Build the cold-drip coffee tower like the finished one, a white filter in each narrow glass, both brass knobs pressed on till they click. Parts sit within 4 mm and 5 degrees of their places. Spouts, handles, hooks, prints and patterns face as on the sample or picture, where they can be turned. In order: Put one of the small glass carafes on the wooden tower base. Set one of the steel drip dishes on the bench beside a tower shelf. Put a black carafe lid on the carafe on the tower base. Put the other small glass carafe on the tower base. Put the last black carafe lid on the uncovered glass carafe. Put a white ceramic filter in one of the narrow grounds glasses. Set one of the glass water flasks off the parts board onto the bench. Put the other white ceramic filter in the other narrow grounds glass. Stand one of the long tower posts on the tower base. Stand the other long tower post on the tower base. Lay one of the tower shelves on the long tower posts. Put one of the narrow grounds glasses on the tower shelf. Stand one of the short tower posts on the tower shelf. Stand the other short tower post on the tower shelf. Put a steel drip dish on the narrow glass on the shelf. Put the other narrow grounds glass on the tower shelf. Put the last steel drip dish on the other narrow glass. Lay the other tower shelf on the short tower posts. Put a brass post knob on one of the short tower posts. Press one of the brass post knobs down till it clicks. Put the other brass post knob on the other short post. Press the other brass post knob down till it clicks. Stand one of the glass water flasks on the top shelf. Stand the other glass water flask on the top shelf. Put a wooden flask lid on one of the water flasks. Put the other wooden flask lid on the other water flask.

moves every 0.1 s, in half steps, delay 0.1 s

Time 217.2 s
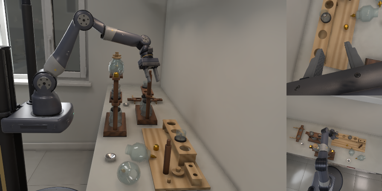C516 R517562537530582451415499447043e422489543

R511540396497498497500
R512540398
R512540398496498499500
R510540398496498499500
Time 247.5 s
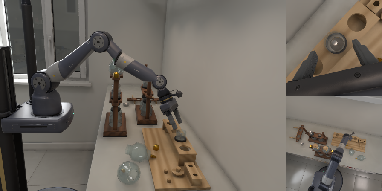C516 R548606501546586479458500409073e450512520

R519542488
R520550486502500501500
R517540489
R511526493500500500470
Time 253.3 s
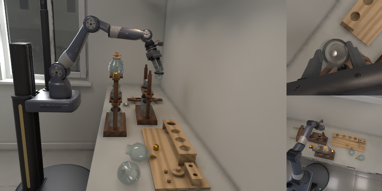C516 R526556594542588476450500414049e420492603

R417544562500508500500
R413544548500508500500
R413542538500506500500
R418538529499506497500
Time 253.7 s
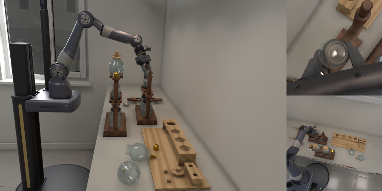C516 R509566607541587473445500417049e409485608

R437528518
R460518512500502500500
R482508504
R494502500
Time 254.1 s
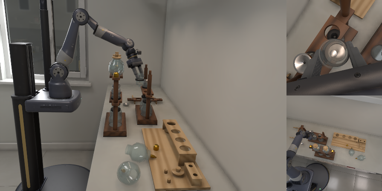C516 R497572611541587471443500418049e401482609

hold
hold
R511500491
R525502483
R540504476500502500500
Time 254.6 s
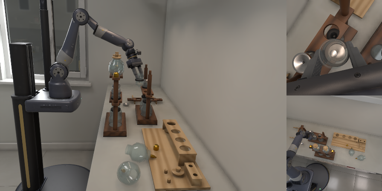C516 R498572610541587471443500418049e402482609

R551504469
R551506469
R541508474500500500500
R524516485
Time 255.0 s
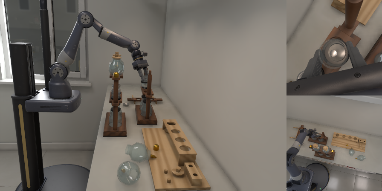C516 R508573604540587471442500419049e410486608

R511524493
R501526496
R499522497
R496518499500498500500
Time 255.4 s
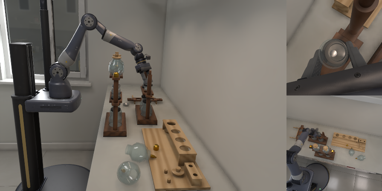C516 R512577602540587471442500419049e415488608

R498512499500494500500
R498508499500488500500
R498508499500484500500
R498508499500480500500
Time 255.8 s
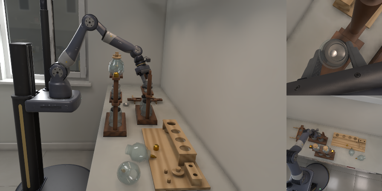C516 R512582602541587473446500416049e416489608

R498512499500482500500
R498520499500488500500
R498526499
R498520499
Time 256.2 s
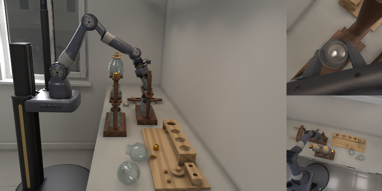C516 R512585603544587478457500410049e416489607

R498512499
R498506499
R496502499
hold
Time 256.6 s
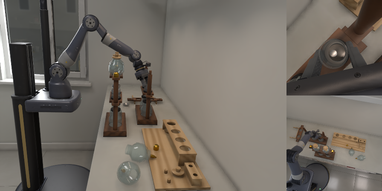C516 R512588603545587478457500410049e417490607

hold
R496502499499500502516
hold
hold
hold
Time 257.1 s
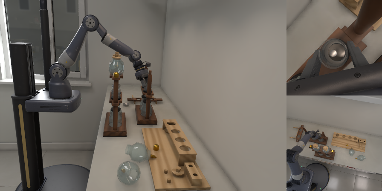C516 R512589603544587478457500410058e417490607

hold
hold
R496492501
R490480503
R480462510
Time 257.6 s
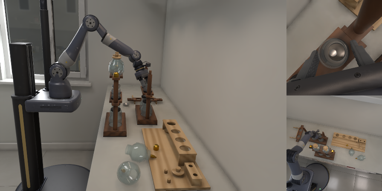C516 R512588603544587478457499410065e417490607

R468446514500498500500
R456438523503496503500
R449438531506494508500
R448456539504492512511
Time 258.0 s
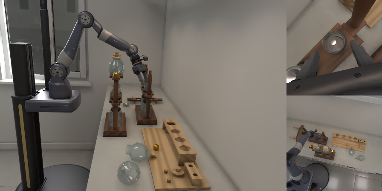C516 R507580605544587479458499409065e408485607

R449480548504492512500
R450510559503496510500
R450534570504498508500
R455552573502500505500
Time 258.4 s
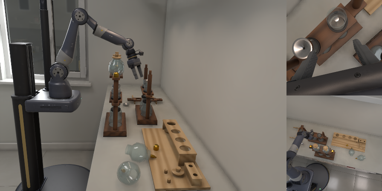C516 R495573617537591484463499407076e400481609

R461564571503502503500
R463568570
R466570569501502503500
R468570569501502503500
